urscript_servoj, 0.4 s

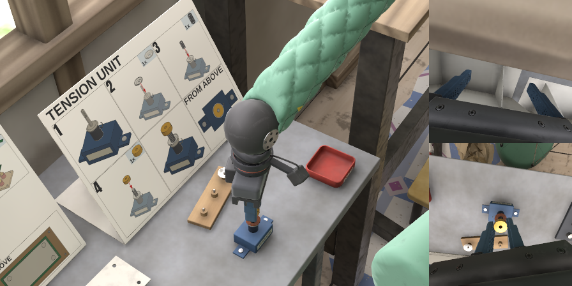R joints -42 134 57 140 -67 70 60, 479 -150 89, 0 0 -100, -35 94 0, 24. L joints 109 29 -95 75 104 -98 47, 913 139 196, 0 0 -100, 0 -100 0, 110. Torso joints 452. Camera 35 500 1096, 43 -54 -73, -81 -58 -5
servoj([-0.7411, 2.3399, 0.9896, 2.4459, -1.1631, 1.2174, 1.0468]) # right
rq_move(199) # right
servoj([1.8953, 0.5073, -1.6601, 1.3147, 1.8213, -1.7051, 0.8124]) # left
rq_move(0) # left
set_torso([0.452])

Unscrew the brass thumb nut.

servoj([-0.8128, 2.3097, 1.0643, 2.4455, -1.1894, 1.2698, 0.1993]) # right
rq_move(228) # right
servoj([1.8943, 0.5074, -1.6604, 1.3153, 1.8208, -1.7041, 0.8127]) # left
set_torso([0.453])
